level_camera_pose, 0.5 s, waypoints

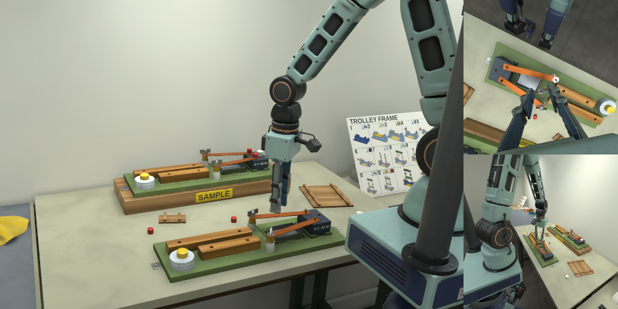R 138 497 1020, 1 100 1, -43 1 -90, 35. Base. Camera 627, 1 35 94, 100 -4 0
R535624505501600501457501410035 B500500500

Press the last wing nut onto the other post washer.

R530627494501600500457500410026
